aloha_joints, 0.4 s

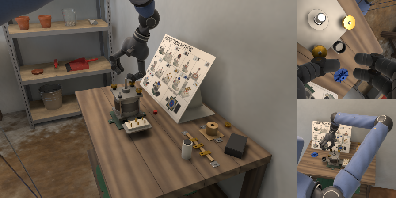R joints 115 24 -114 103 -57 41 34, 676 30 162, -33 27 -90, -69 58 43, 23, tips 0 -23 158, 15 23 160, -15 23 160. Torso joints 625. Base. Camera 481 -882 542, 28 84 -47, 95 -31 0
[2.010, 0.421, -1.990, 1.792, -1.002, 0.718, 0.600, 0.15, 0.000, -0.023, 0.158, 0.015, 0.023, 0.160, -0.015, 0.023, 0.160, 0.625, 0.000, 0.000, 0.000]

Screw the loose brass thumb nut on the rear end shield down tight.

[2.076, 0.424, -2.029, 1.843, -1.034, 0.649, 0.589, 0.21, 0.000, -0.032, 0.160, 0.015, 0.023, 0.160, -0.015, 0.023, 0.160, 0.626, 0.000, 0.000, 0.000]
